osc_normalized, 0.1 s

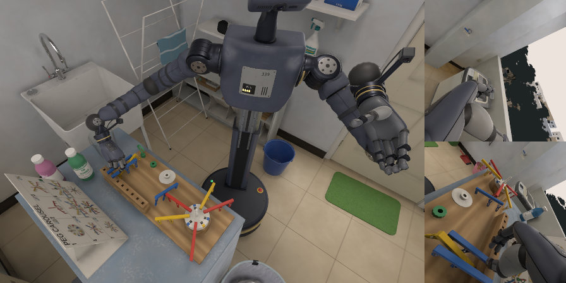R 374 -547 122, 21 -9 -97, 45 89 1, 17, tips 15 31 125, 23 63 126, 7 63 125, -10 40 66, -21 39 59. L 516 246 657, 85 -52 4, -50 -80 33, 96, tips 15 12 123, 21 -106 124, 4 -106 125, -13 -107 122, -28 -104 102. Base. Camera 876 -25 1003, -64 -12 -76, -21 98 2

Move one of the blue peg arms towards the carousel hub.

[-0.001, -0.003, -0.001, 0.000, 0.000, 0.000, 0.66, 0.000, 0.000, 0.000, 0.000, 0.000, 0.000, 0.000, 0.000, 0.000, 0.000, 0.000, 0.000, 0.000, 0.000, 0.000, 0.000, 0.000, 0.000, 0.000, 0.000, 0.000, -1.00, 0.000, 0.000, 0.000, 0.000, 0.000, 0.000, 0.000, 0.000, 0.000, 0.000, 0.000, 0.000, 0.000, 0.000, 0.000, 0.000, 0.000, 0.000]
